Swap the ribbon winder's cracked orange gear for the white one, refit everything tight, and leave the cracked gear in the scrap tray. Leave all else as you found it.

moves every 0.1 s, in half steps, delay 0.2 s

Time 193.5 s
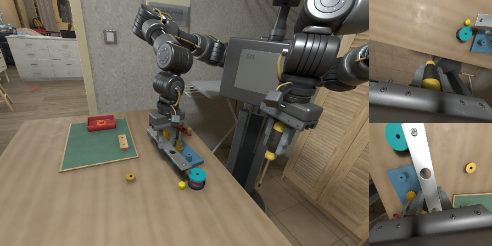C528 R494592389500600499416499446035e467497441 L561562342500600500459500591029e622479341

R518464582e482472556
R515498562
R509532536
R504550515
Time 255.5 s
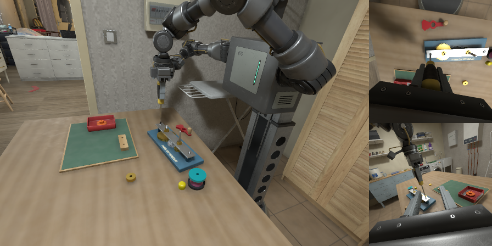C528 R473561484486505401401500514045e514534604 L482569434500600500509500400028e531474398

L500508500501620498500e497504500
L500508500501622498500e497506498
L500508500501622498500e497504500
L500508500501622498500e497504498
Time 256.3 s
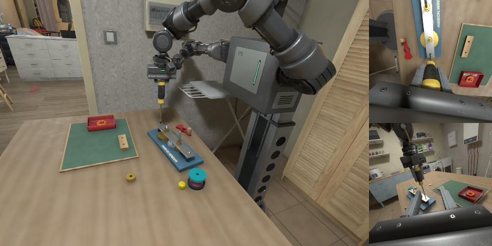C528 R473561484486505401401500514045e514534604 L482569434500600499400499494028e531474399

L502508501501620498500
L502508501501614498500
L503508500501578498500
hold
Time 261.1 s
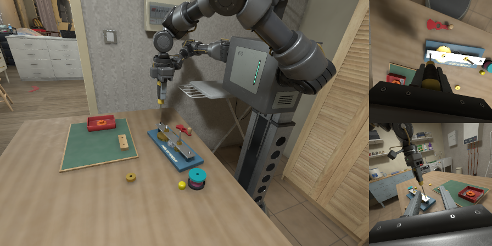C528 R473561484486505401401500514045e514534604 L482569434500600500529500404028e531474398

L500508500501620498500e498504499
L500508500500622500500e496504499
L500508500500620500500e496504499
L500508500500620500500e497504498
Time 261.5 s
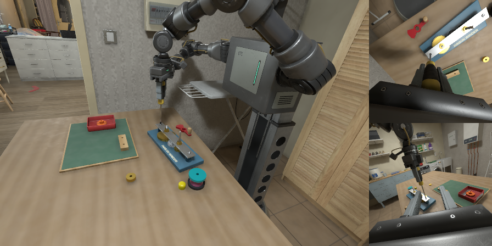C528 R473561484486505401401500514045e514534604 L482569434500600500452500412028e531474399

L500508500501622498500e498504499
L500508500501622498500e498504499
L500508500501622498500e498504499
L502508501501622498500e495506497
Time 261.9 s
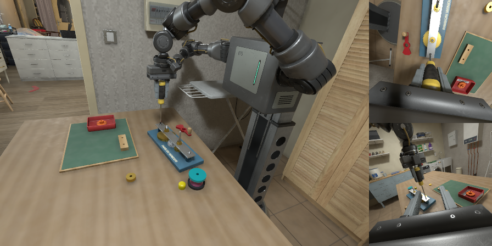C528 R473561484486505401401500514045e514534604 L482569434500600500404499473028e531474399

L502508501501620498500e497504498
L502508501501622498500
L502508501501614498500
L502508501501576498500
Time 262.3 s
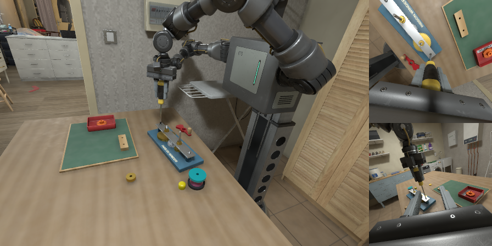C528 R473561484486505401401500514045e514534604 L482569434499600499414500550028e531473399

L502508501501536498500
hold
hold
L502498501
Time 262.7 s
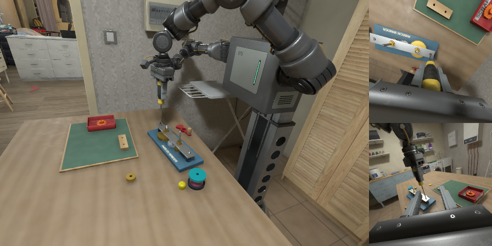C528 R473561484486505401401500514045e514534604 L482569434499600500443500582028e533472401

L502490501501494498500
L502488501501458498500
L500490500500416500500
L501498498500388500500
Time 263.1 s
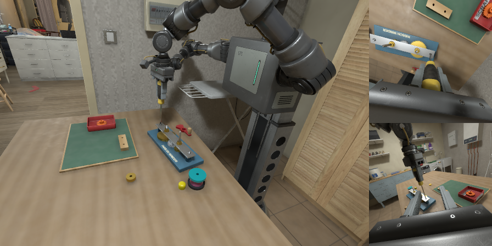C528 R472562484486505401401500514045e514534604 L482568434500600500440500580028e533471400

L500500497500382500500
L500500497500382500500
L498500499500382500500
L500500500500382500500
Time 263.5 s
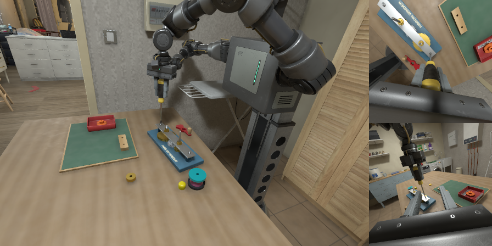C528 R473561484486505401401500514045e514534604 L482568434500600500402500520028e530476396

L503500500498382499500
L501500498498382499500
L501500498500382500500
L500500500499380502500
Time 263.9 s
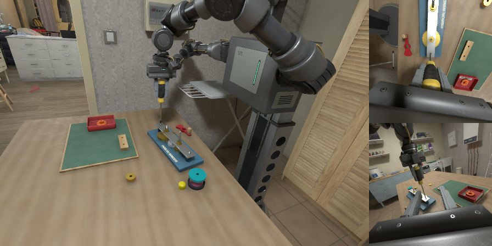C528 R473561484486505401401500514045e514534604 L482568434500600500417500444028e527481393

L500498500500382500500e497508498
L502498501500382500500e500500503
L503498500500382500500e502494501
L503500500500384500500e498502499
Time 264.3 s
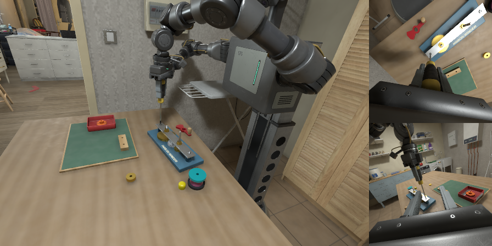C528 R473562484486505401401500514045e514534604 L482568434500600500482500402028e526483392

L501500498500382500500e500500500
L500500500500380500500e500500503
L500498500500382500500e500498503
L502500501500384500500e500498503
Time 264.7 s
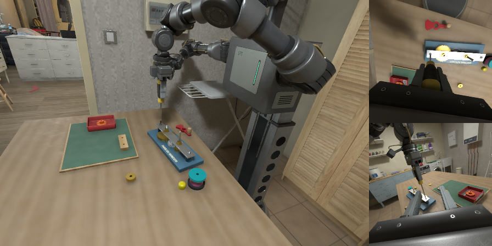C528 R473562484486505401401500514045e514534604 L482568434500600500558500419028e526483391

L502500501500382500500
L500498500500380500500e499500502
L500500500500380500500e500498500
L501500498500382500500e502494504
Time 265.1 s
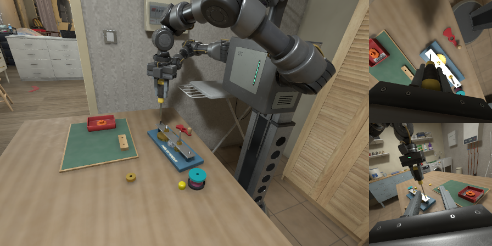C528 R473561484486505401401500514045e514534604 L482568434500600500599500484028e526484391

L502502501500388500500
L500508500500426500500
L500516500500474500500
L501516498501534498500
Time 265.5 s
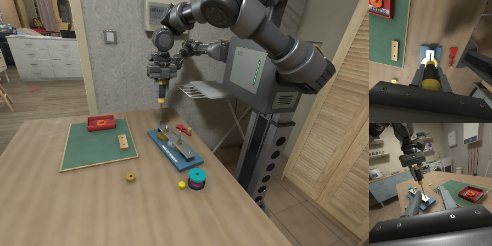C528 R473561484486505401401500514045e514534604 L482568434500600500582500557028e525485391

L501508498501576498500
L501508498500600500500
L500508500500606500500
L500508500498608499500
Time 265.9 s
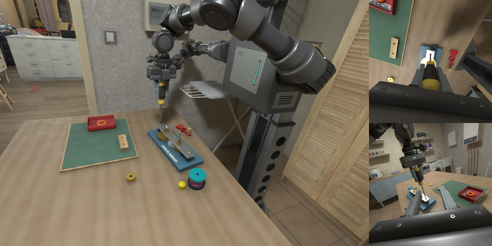C528 R473561484486505401401500514045e514534604 L482569434500600500594500535028e526484391

L500508500498608499500
L501508498500608500500e510478514
L501508498500608500500e512476514
L501508498500610500500e511478515
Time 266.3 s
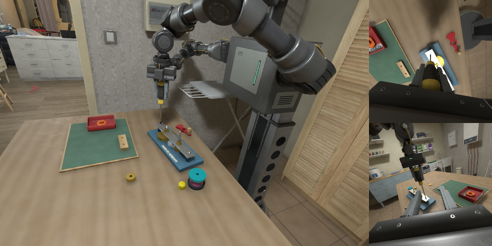C528 R473561484486505401401500514045e514534604 L482569434500600500594500467028e528480394

L500508500498604499500e509484519
L500508500498574499500e505490513
Le503496507
L501508498500514500500
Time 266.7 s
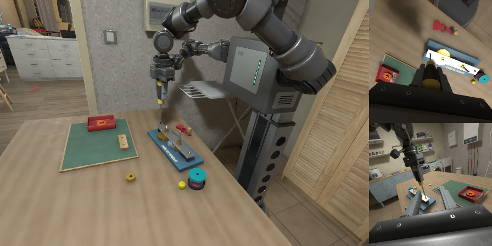C528 R473561484486505401401500514045e514534604 L482569434500600500554500416028e530476396

hold
hold
R505500479 L500508500501494498500
R511500454 L500506500500484500500
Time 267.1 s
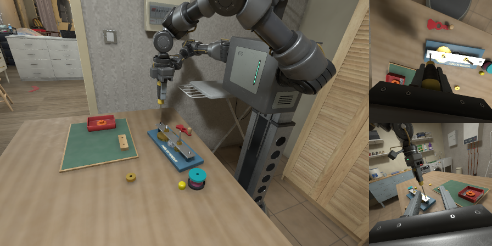C528 R473561484486505401401500514045e514534604 L482569434499600500548500412028e530476396

R521500419e440506453 L500496500500486500500
R525498395e425512437 L500484497501494498500
R530498382e416518421 L500470493501504498500
R531498380e417524409 L504464488500516500500
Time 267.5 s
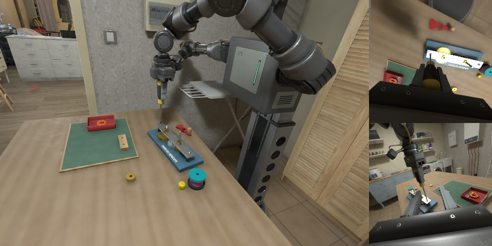C528 R475562473486505401401500514045e504536596 L482569434499600500554500416028e530476396

R534496380e420526399 L506462475500544500500
R532498383e427528392 L507466459500570500500
R529500390e438526394 L507470449500580500500
R522500400e449522400 L509474450500576500500
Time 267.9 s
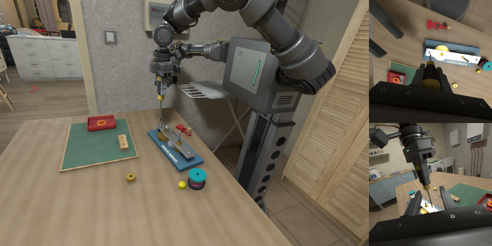C528 R482561450486505401401500514045e489541577 L483562431500600500538500407028e534470394

R511500419e463516414 L508480461500560500500
R503500434e472512429 L506486475500542500500
R497500442e478508438 L503494490500522500500
R492502445e481504440 L501498496500508500500
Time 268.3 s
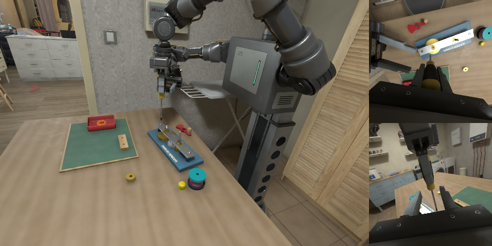C528 R485561431486505401401500514045e480544559 L484558422500600500492500400028e539465391

R492502450e484500447
R493502458500502500460
R497500476500500500460 L500498500
R499500492500500500460
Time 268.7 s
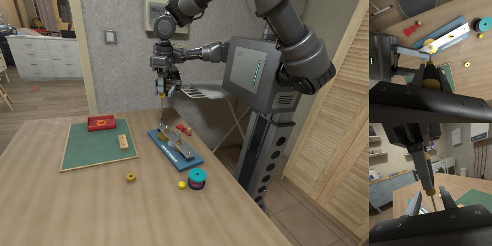C528 R484561421486505401401500514045e477545549 L484557421500600500485500401028e539464391

R502500501500500500462
hold
L500500500
hold
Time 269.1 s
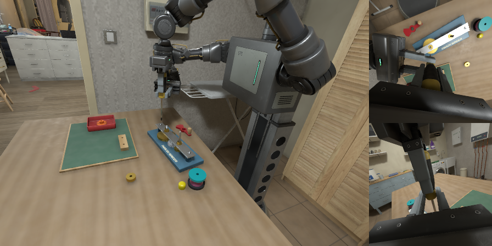C528 R484561419485504401401500515026e477545548 L484557421500600500485500401028e539464391

hold
hold
hold
hold
L500500500500500500527
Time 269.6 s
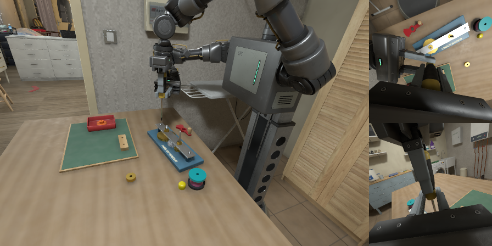C528 R484561419485505401401500515026e477545548 L484557421500600500485500401028e539464391

hold
hold
hold
hold
hold
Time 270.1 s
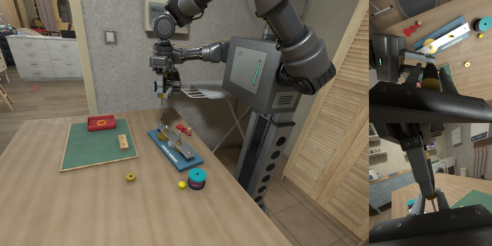C528 R484561419485505401401500515026e477545548 L484557421500600500485500401055e539465391

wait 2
L500484500
L500466500
L500442500
L503428500
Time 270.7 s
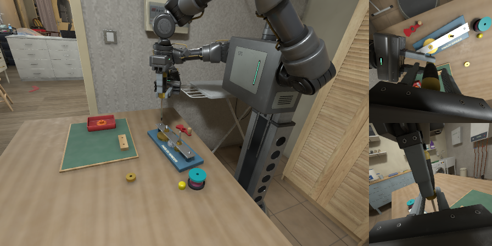C528 R484561419485505401401500515026e477545548 L484554421500600500485500401055e540463391

L503422500
L502430501
L500448500
R498500503 L500466500
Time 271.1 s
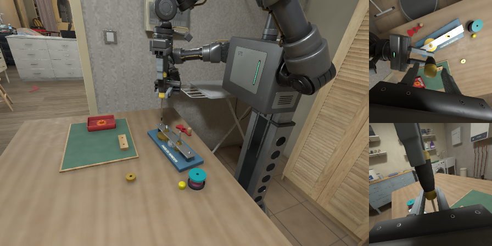C528 R484561419485505401401500515026e477545548 L484540421500600500485500401055e546457394

R495500521 L500482500
R493500544 L500494500
R489500578
R484498602e536484604 L500504503500496500500
